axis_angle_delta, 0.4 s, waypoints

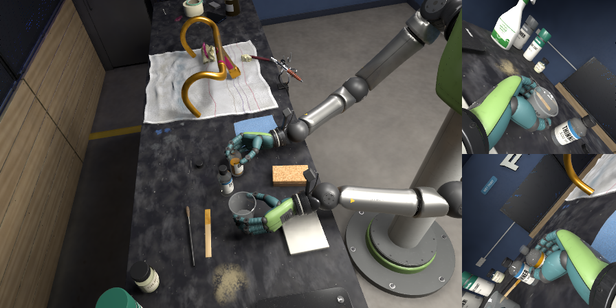R 793 -106 68, 81 58 -8, 58 -82 0, 39, tips 15 19 124, 21 73 126, 4 72 126, -12 72 122, -28 90 109. L 826 69 59, 70 -69 -20, -70 -71 0, 64, tips 15 -7 124, 21 -86 125, 4 -86 125, -12 -86 122, -27 -84 109. Camera 924 542 825, -12 -66 -75, -95 30 -11

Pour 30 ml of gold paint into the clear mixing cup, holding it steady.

right position: -0.8 0.2 1.7; gripper: 2.4; thumb: 0.0 0.4 -0.1; index: 0.0 -0.5 -0.1; middle: 0.0 -0.2 -0.1; ring: 0.0 -0.2 0.0; little: 0.0 0.0 0.0
left position: 0.0 0.0 0.0; gripper: 4.8; thumb: 0.0 -0.7 0.0; index: 0.0 0.3 0.0; middle: -0.1 0.1 0.0; ring: 0.0 0.6 0.0; little: 0.0 0.2 0.0
